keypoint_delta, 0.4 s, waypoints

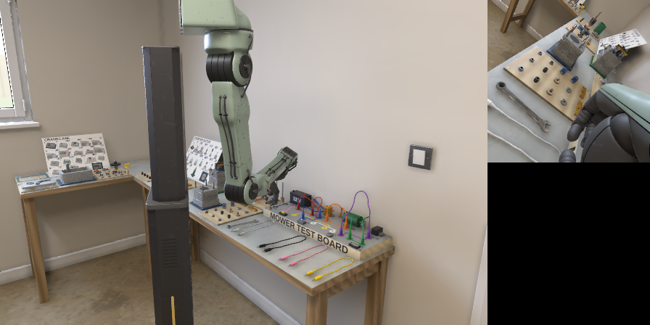R 119 551 1527, 8 100 3, -55 2 84, 5, tips 22 39 129, 24 74 131, 8 52 90, -13 49 80. Base. Camera 671, 0 23 97, 100 0 0

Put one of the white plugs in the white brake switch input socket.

R428598513402481435400480434t500499500i500499500m500500500r500500500 B500500500
